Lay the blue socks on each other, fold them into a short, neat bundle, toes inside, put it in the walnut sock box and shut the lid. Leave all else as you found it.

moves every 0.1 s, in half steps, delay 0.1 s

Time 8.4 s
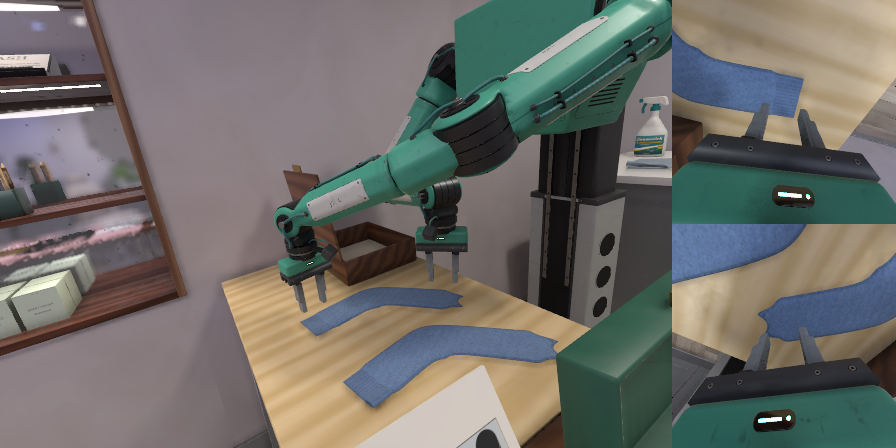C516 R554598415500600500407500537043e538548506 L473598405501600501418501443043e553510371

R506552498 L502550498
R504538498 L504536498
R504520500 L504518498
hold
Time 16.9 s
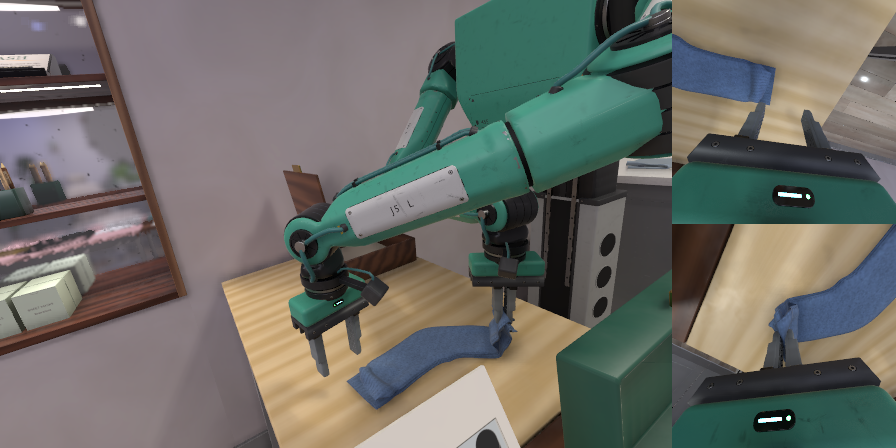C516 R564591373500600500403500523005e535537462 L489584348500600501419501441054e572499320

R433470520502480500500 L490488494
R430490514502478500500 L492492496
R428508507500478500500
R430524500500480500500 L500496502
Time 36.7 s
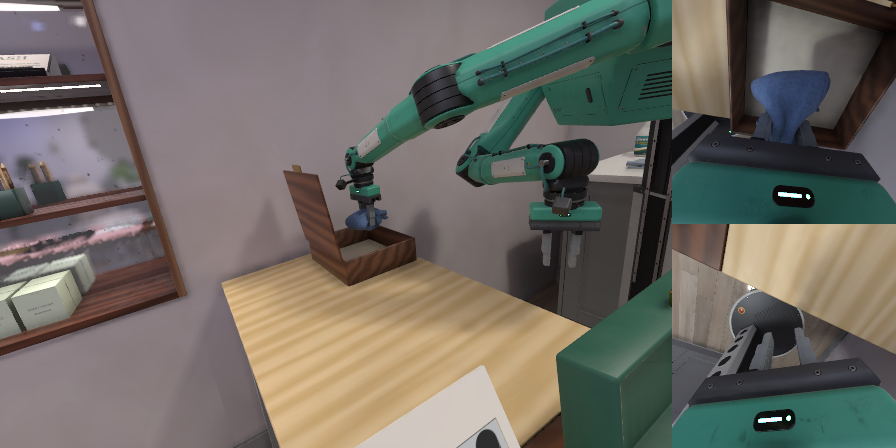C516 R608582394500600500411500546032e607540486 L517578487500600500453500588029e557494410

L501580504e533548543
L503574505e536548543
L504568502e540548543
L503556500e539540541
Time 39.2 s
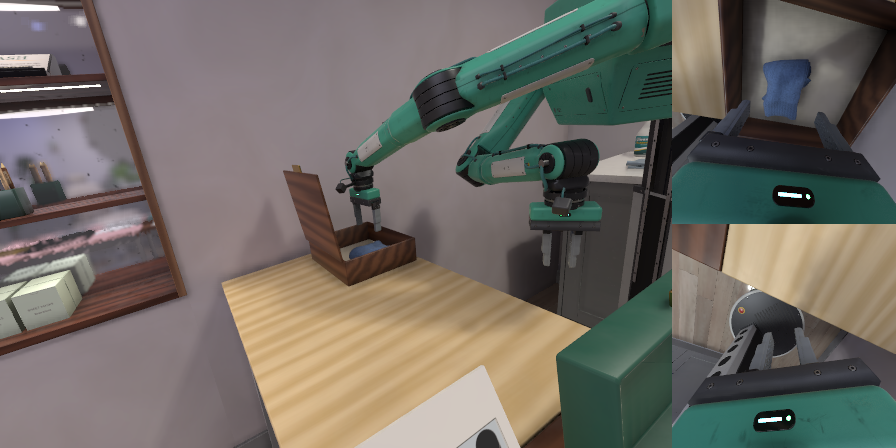C516 R608582394500600500411500546032e607540486 L517577488500600500453500588096e557491410

L503498498
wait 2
L502498499
hold
R503498500500500500504
R483482514498492504500 L507496473
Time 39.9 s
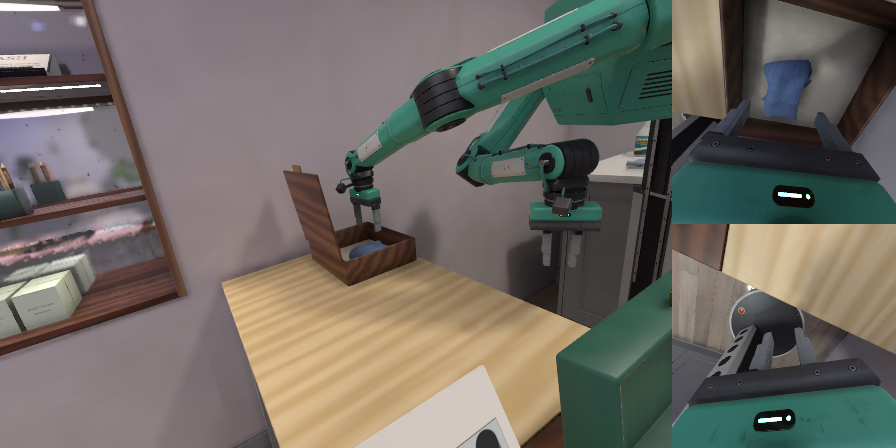C516 R608582394500600500411500546036e607540486 L517577488500600500453500588096e557491409

R455458537496482508503 L519490430
R434442552495476511500 L524486399e465472390
R428436554495472513504 L525484391
R431436554496472515500 L525484391
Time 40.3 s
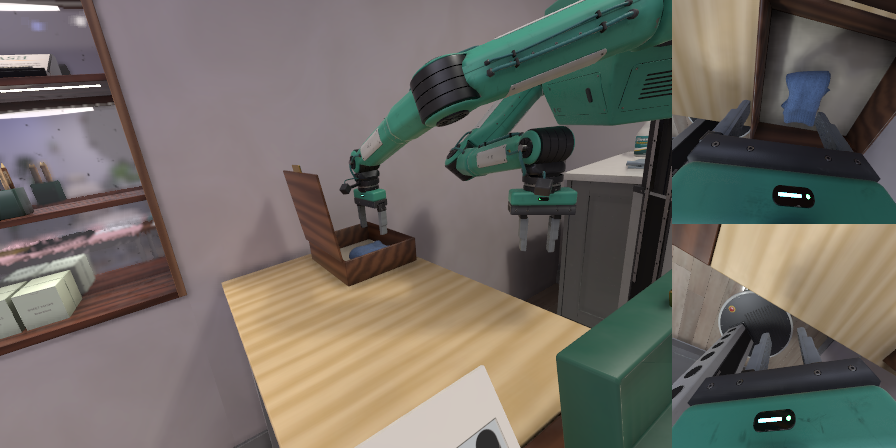C516 R596572403493600496405495532043e599533497 L521575470499600501453499588096e551486389

R432434556498472514504 L528484391
R433436558498472514500 L528484391
R430434557498472514504 L526484393e504476396
R430436557499472516500 L525486391e509474403
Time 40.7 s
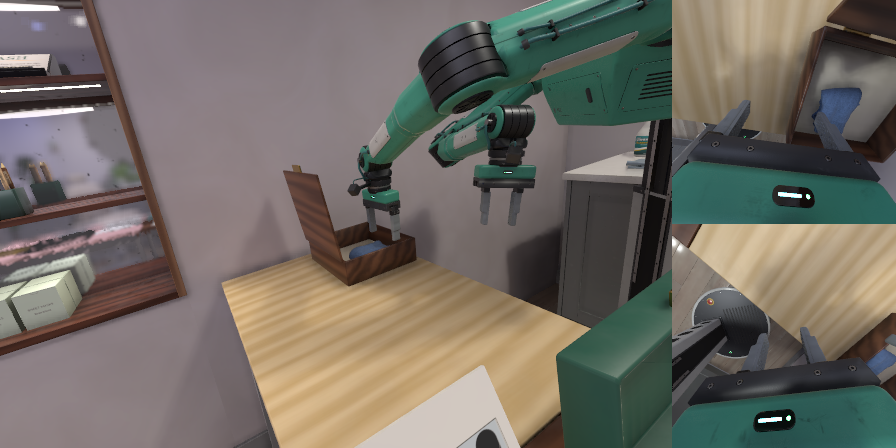C516 R581558415484598492402485512051e591522511 L526572448500600501453499588096e550482365

R430434557499472516504 L526486393497500500500
R432436556499474516500 L526486393
R432434556500474517503 L526484393
R430436557502474516500 L526486395
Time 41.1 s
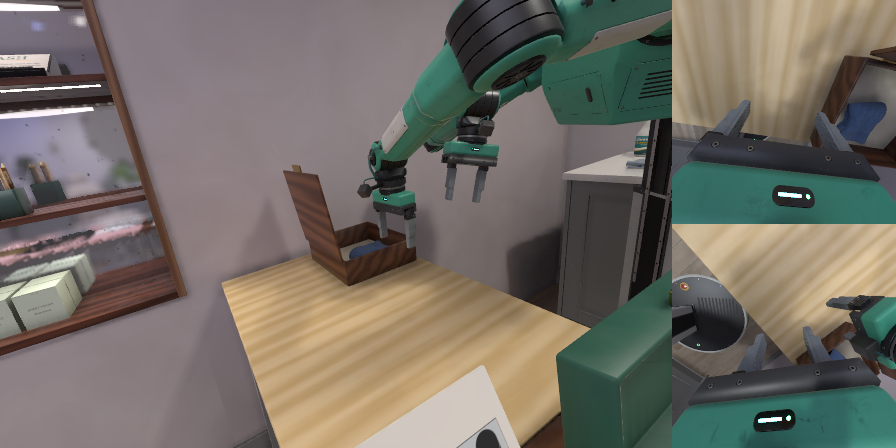C516 R564543428474595486404472490058e587510525 L532569422500600500453500588096e555478343

R430438557502474516503 L525486401e536480410
R429442558500478514500 L522488413e534482427
R427446562502480513500 L519488427e531488441
R425454566503484510500 L516492447e526494454
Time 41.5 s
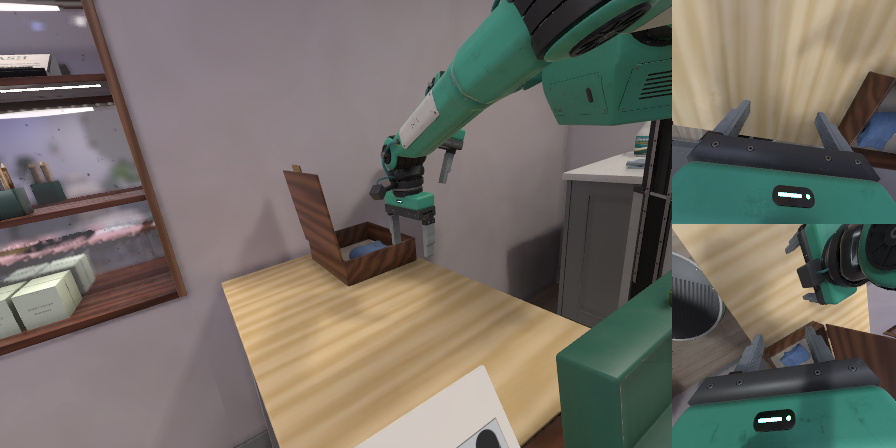C516 R551533438468593483410464476061e587500537 L535568406500600500453500588096e563474326

R423460568501488509500 L510492463e518492470
R423468568501490509500 L506496478
R420472570500492507500
R420474570501494504500 L503498498
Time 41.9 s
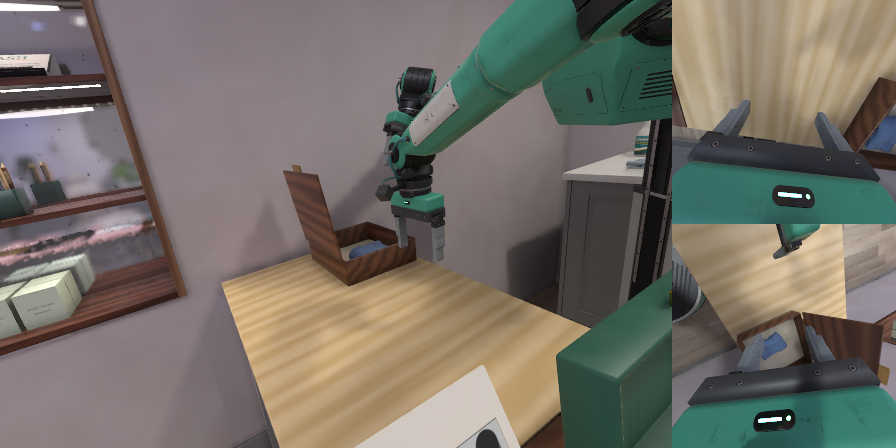C516 R531526454464591481414459468061e589493547 L537567401500600500453500588096e566473322

R418474571501494504500
R420474570502494506500
R421476571502494506500
R420476570499494506500
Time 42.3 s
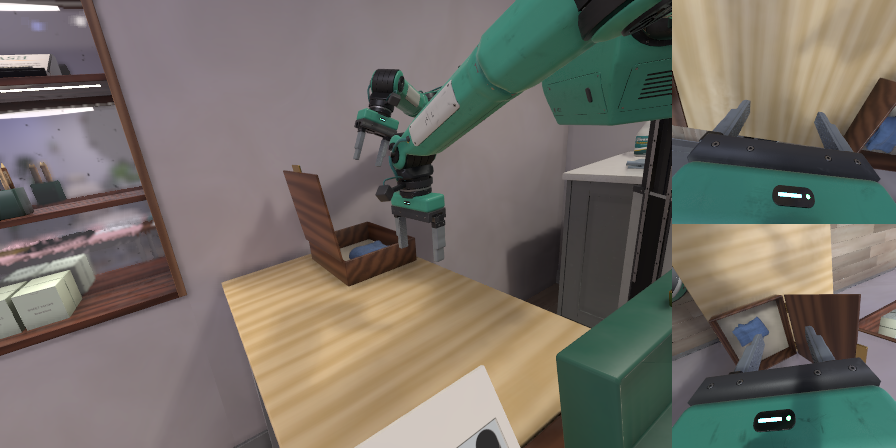C516 R514521468462590480417457464061e591489552 L537567400500600500453500588096e566473321

R418474571499494506500
R419476565502494506500e493478497
R419476558502496506500e485474486
R415478536501496504500
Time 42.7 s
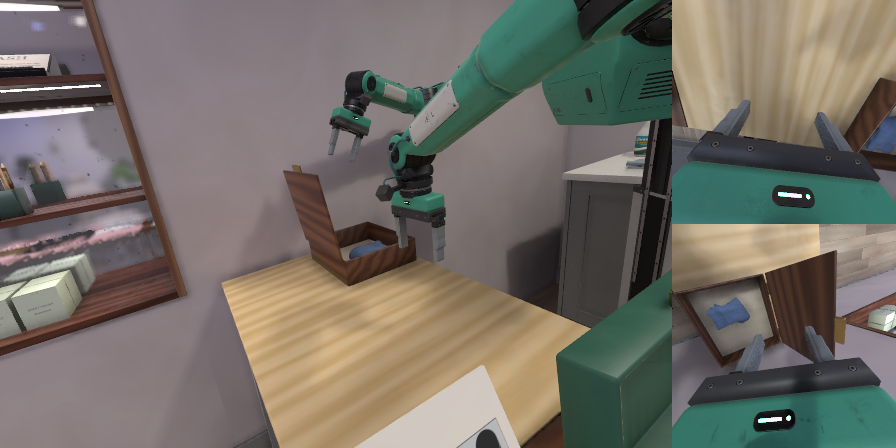C516 R496517481460589479420455460061e590484552 L537567401500600500453500588096e566473321

R414482510
R410486481
R408490460501500502500
R430494461
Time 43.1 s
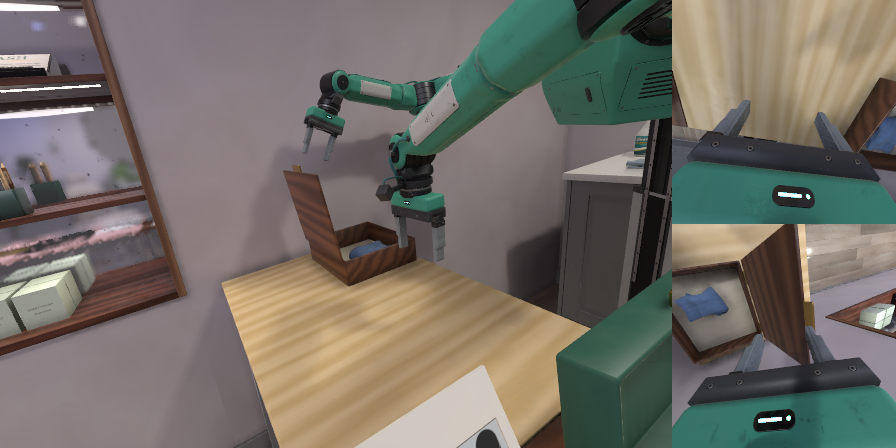C516 R476514477460589478421455459061e581480536 L537567401500600500453500588096e566473321

R469496478
hold
hold
hold
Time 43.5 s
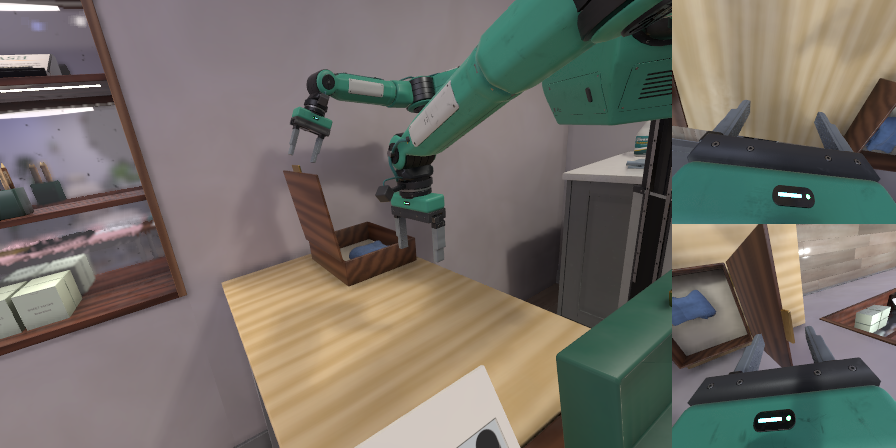C516 R475514476459589479421454459061e579478531 L537567401500600500453500588096e566473322

hold
hold
R502498499 L500500500
hold
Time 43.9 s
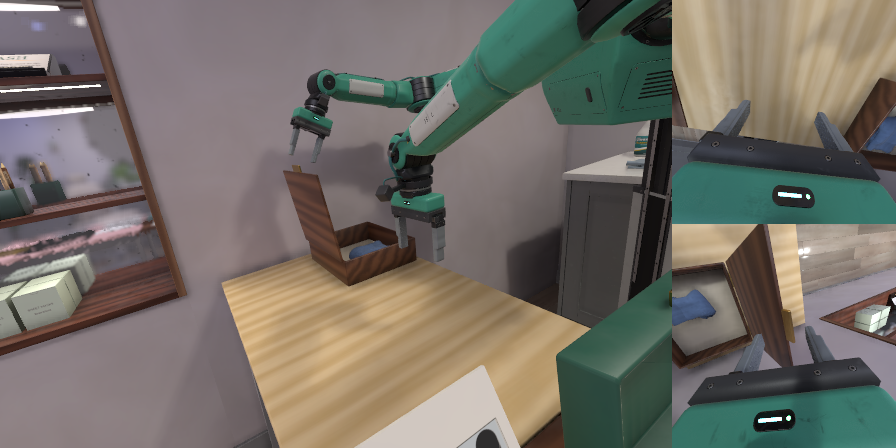C516 R474515475459589479421454459061e579478530 L537567400500600500453500588096e566473321

hold
R503500500
R492522499
R482544496
R487554499498502501500
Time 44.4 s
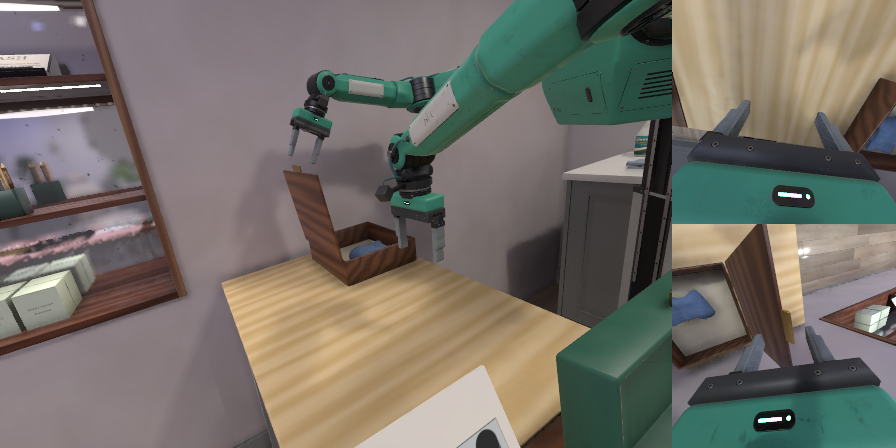C516 R472519475459589479421454459061e578480527 L537567401500600500453500588096e566473322

R505546507
R537530525499500506500
R566516537497500507500e538530588 L504496502
R587510546496500508500e552530608
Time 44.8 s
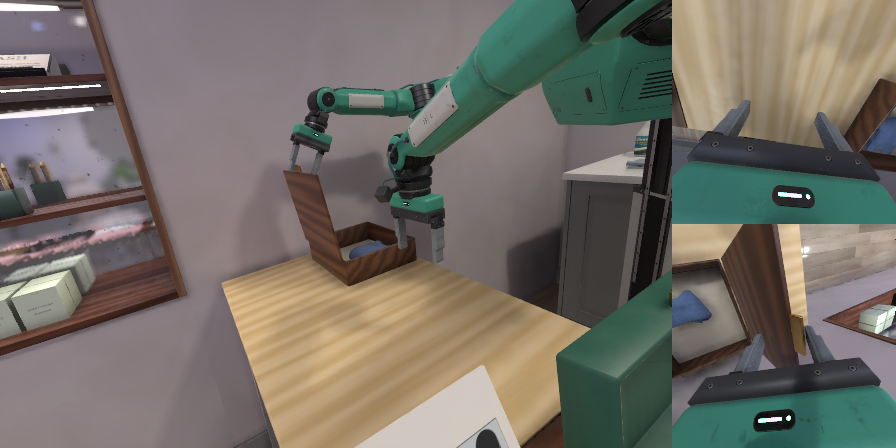C516 R475526477457588478422452460062e583486537 L536567400500600500453500588096e566473322

R594514548496500508500e560532605
R594520548496500508500
R593526547495500506500
R590536546495500506500
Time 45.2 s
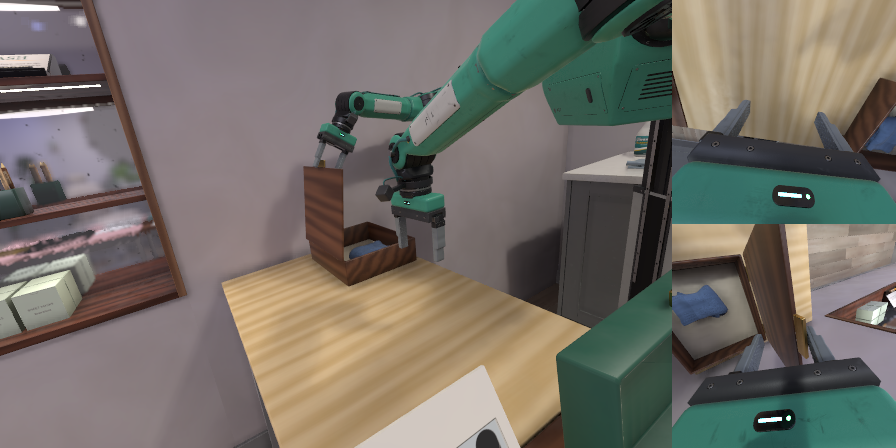C516 R496529488450583475426444462062e597493559 L537567400500600500453500588096e566473321

R587542546496500508500
R585546543496500508500
R582550539496500508500
R577558536494500509500
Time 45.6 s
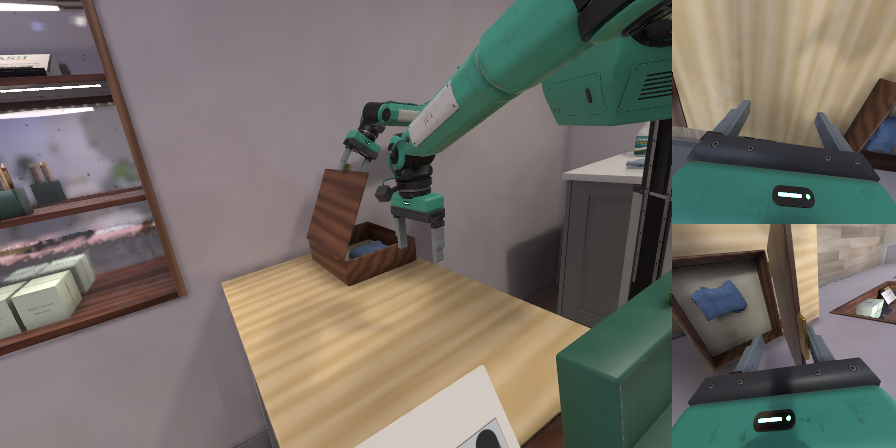C516 R511537496446579473429439464061e614500573 L536567401500600500453500588096e566473321

R572566535495500511500
R565572532495500511500
R560578529494500509500
R553584526494500509500
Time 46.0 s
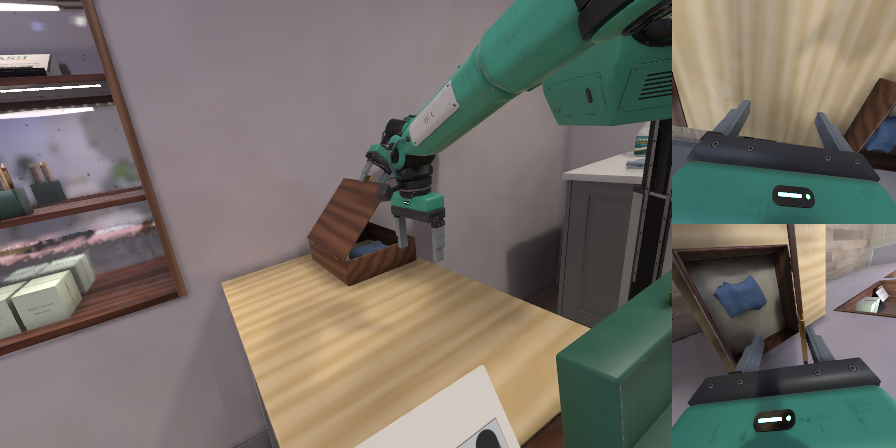C516 R527553503439573469435432467061e631506581 L537567401500600500453500588096e566473321

R546588523495498511500
R538590519495500511500
R533592516495500511500
R527586510496500508500
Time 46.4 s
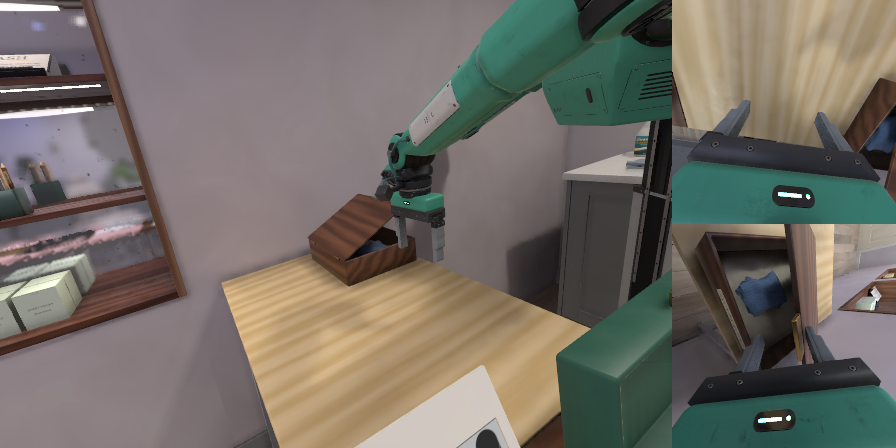C516 R535572508434567466440426470061e643514582 L537567401500600500453500588096e566473321

R519578509496500508500
R511564505497500507500
R507554503498500504500
R506548501498500504500
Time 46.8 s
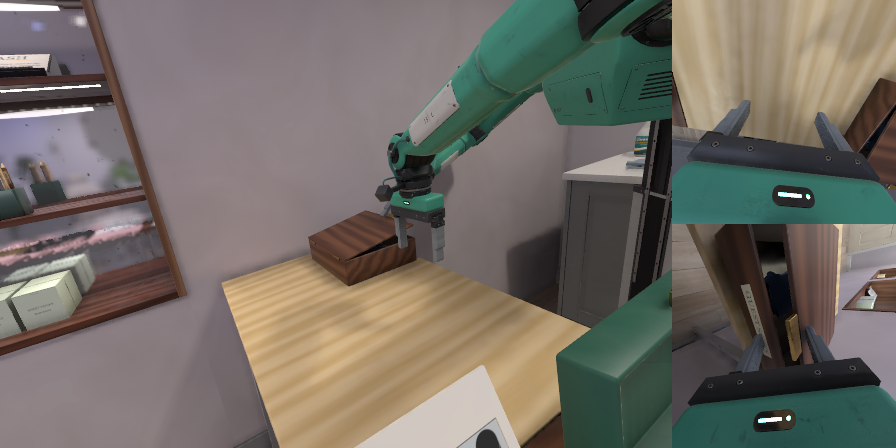C516 R538585509431563465443423471061e647521580 L537567401500600500453500588096e566473322

R506546501498500504500
R504528499
hold
hold
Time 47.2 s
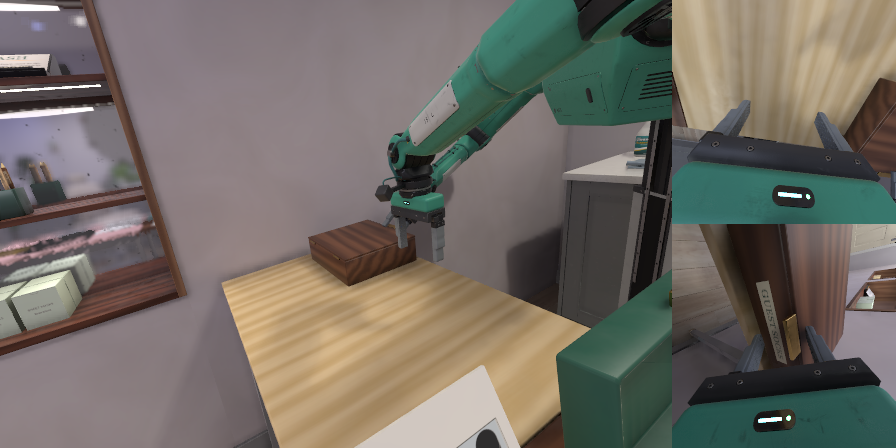C516 R538592509429561464446421473062e649524578 L537567401500600500453500588096e566473322

hold
R517482507
R529456513
R533432516504500495500
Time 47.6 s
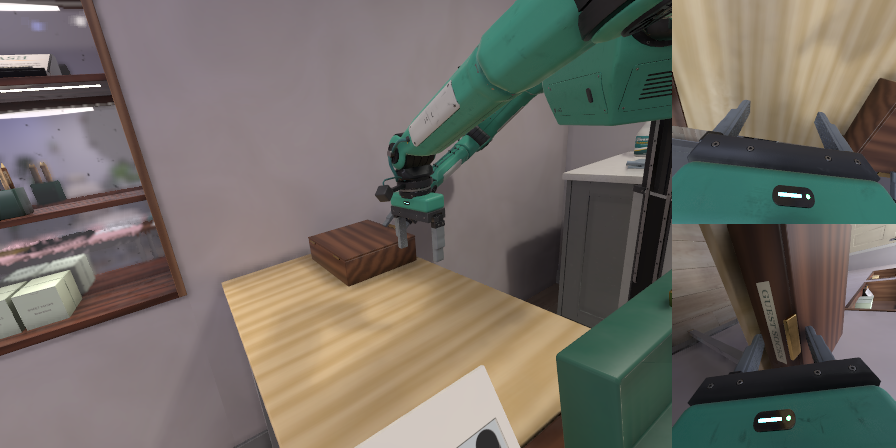C516 R541588511430561464445421472061e652522580 L536567401500600500453500588096e566473322

R532422514506500491500
R528410512507500485500
R525402511509500481500
R524396510511500477500
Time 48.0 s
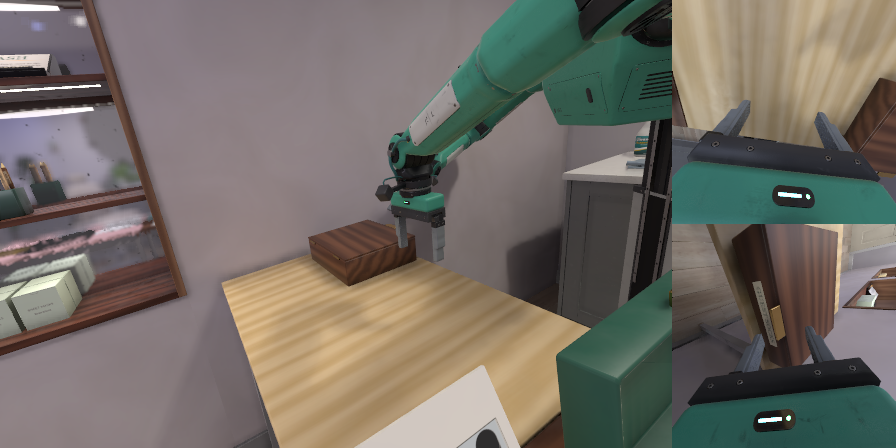C516 R546573513434568467439426470061e652509588 L537567401500600500453500588096e566473322

R524400510511500477500
R518434504508498484500
hold
hold
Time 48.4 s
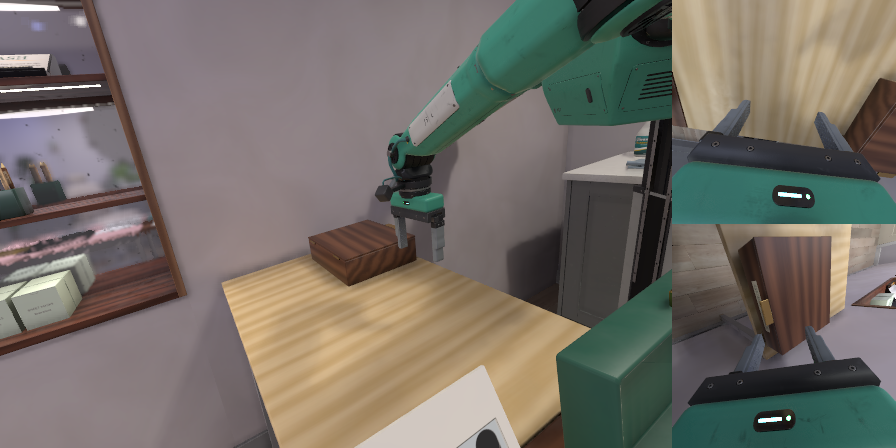C516 R550557515444578471431437464061e650500591 L537567401500600500453500588096e566473322

hold
hold
hold
R502496499
R501496502
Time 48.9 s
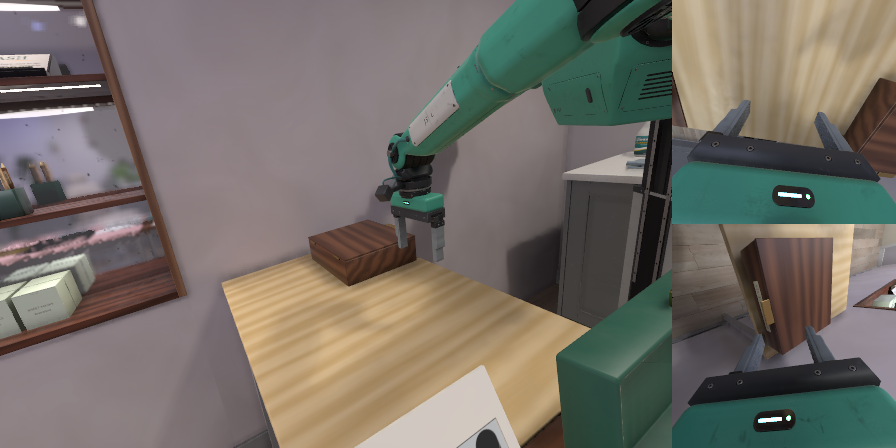C516 R549557515444578471431437464061e650500591 L537567401500600500453500588096e566473322

hold
hold
hold
hold
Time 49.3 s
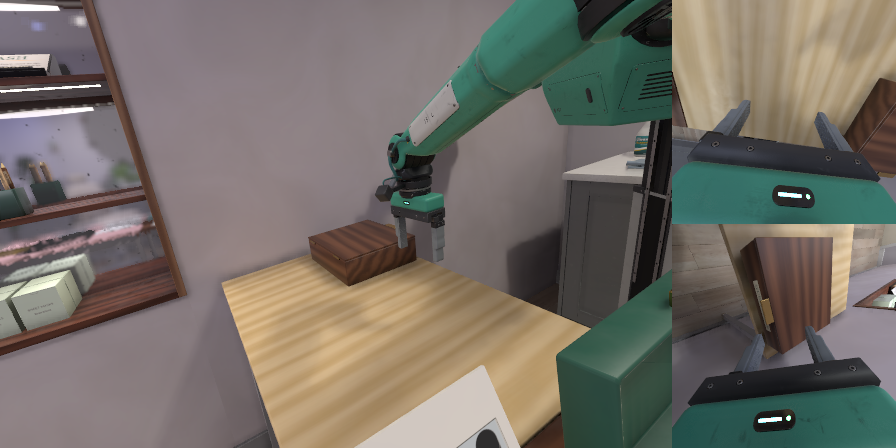C516 R549557515444578471431437464061e650500591 L536567401500600500453500588096e566473322

hold
hold
hold
hold
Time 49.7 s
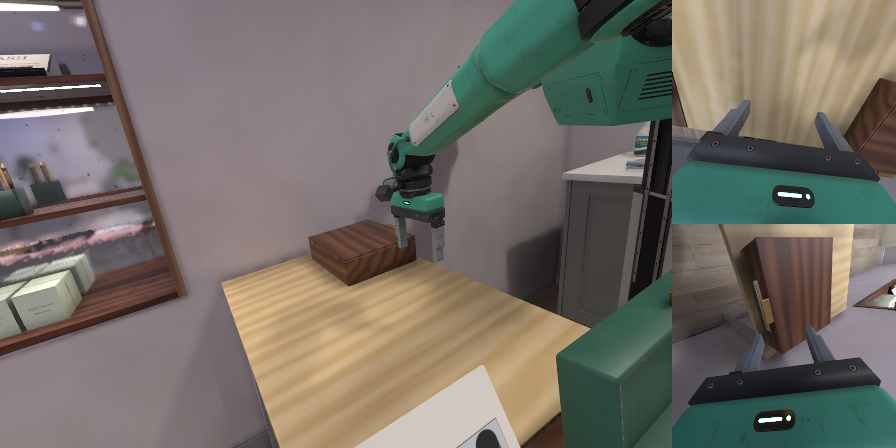C516 R549557515444578471431437464061e650500591 L537567401500600500453500588096e566473322

hold
hold
hold
hold
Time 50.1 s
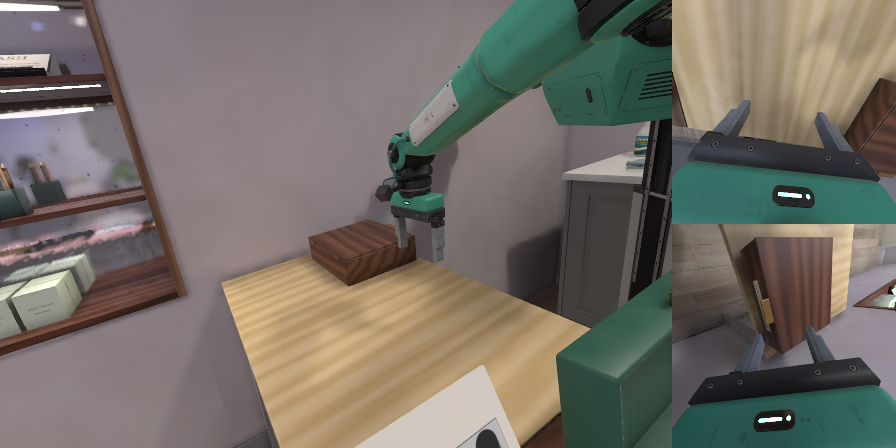C516 R549557515444578471431437464061e650500591 L536567401500600500453500588096e566473322

done
